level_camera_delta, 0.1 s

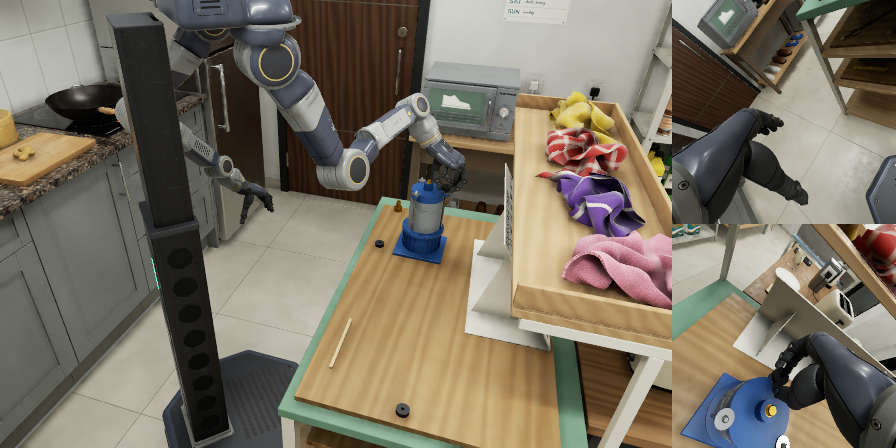R 314 623 1200, 0 100 0, 95 0 -32, 19, tips 14 30 124, 24 65 125, 7 64 124, -9 40 58, -21 40 53. L -251 858 1422, 0 100 0, -72 0 -70, 96, tips 15 12 123, 21 -106 124, 4 -106 125, -13 -107 122, -28 -104 102. Base. Camera 1655, 1 53 85, 100 -2 0

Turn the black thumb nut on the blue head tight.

R501499500500553500485t503515496i499493498m500494497r499500499l500501498 L500500500 B500500500
